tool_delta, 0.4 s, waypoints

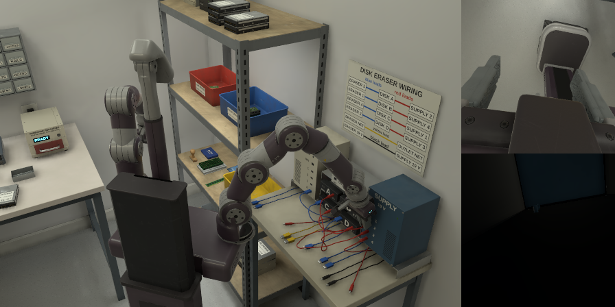R 435 991 1161, 32 93 17, 46 0 -89, 9. L -358 897 1505, 0 100 0, 95 0 -31, 94. Base. Camera 1138, -2 51 86, 100 4 0

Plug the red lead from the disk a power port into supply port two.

R500500500500500500519 L500500500500500500500
